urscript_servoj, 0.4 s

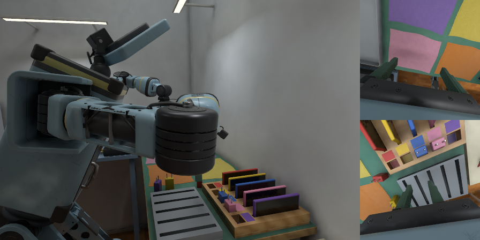R joints 109 47 -84 123 -95 93 -95, 413 -181 914, 0 1 -100, -15 -99 -1, 40. L joints 5 115 20 125 107 -74 42, 387 373 984, 0 0 -100, 0 -100 0, 110. Torso joints 406. Base. Camera 242 -774 1176, 20 97 -13, 98 -20 -3
servoj([1.8977, 0.8144, -1.4646, 2.1555, -1.6494, 1.6213, -1.6621]) # right
rq_move(162) # right
servoj([0.0869, 2.0105, 0.3471, 2.1810, 1.8761, -1.2903, 0.7254]) # left
rq_move(0) # left
set_torso([0.406])
set_base([0.000, 0.000, 0.0000])

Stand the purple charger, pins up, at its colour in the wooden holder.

servoj([1.8758, 0.6397, -1.4696, 2.2861, -1.6659, 1.6492, -1.2400]) # right
rq_move(155) # right
set_base([0.000, 0.000, -0.0002])
